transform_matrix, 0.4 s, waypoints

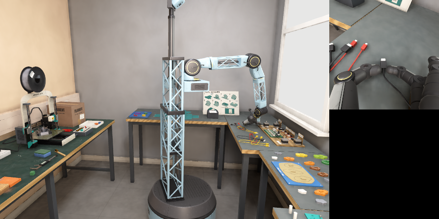R 726 186 16, 5 75 -65, 99 4 12, 10, tips 0 -18 158, 30 117 163, 0 15 160, -30 119 162. Base. Camera -506 -1774 635, 19 96 -21, 98 -19 0
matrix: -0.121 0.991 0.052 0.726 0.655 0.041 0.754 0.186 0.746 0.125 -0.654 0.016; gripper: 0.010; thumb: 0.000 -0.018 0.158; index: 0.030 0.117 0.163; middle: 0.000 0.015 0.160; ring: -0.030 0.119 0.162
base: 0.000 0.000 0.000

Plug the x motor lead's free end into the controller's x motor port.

matrix: -0.120 0.991 0.050 0.726 0.654 0.042 0.755 0.186 0.746 0.124 -0.654 0.032; gripper: 0.000; thumb: 0.000 -0.012 0.155; index: 0.030 0.107 0.170; middle: 0.000 0.003 0.155; ring: -0.030 0.110 0.168
